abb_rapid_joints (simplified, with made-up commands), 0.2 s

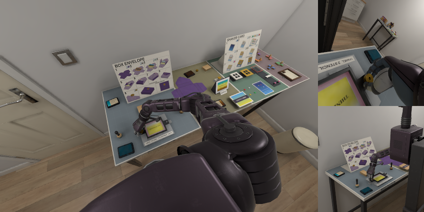R joints 42 35 -78 88 88 -54 -70, 373 -47 40, 0 0 -100, -30 95 0, 18, tips 13 24 104, 20 55 105, 4 55 104, -8 34 52, -17 33 47. Torso joints 861. Base. Head -29 57. Camera 113 -36 708, 47 -26 -84, -48 -88 0
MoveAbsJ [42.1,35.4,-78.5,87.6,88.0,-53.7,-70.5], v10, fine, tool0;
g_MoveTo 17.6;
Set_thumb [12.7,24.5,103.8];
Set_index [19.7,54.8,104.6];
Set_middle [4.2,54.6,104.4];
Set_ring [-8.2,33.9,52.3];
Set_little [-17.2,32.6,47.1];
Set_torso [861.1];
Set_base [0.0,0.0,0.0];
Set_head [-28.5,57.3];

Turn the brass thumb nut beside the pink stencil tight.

MoveAbsJ [36.2,40.2,-76.0,97.2,68.7,-41.3,-36.6], v200, fine, tool0;
g_MoveTo 2.3;
Set_thumb [15.7,52.5,90.8];
Set_index [18.2,40.9,99.7];
Set_middle [4.2,41.6,98.4];
Set_ring [-8.2,33.9,50.7];
Set_little [-17.2,32.6,45.1];
Set_base [-0.1,0.1,0.0];
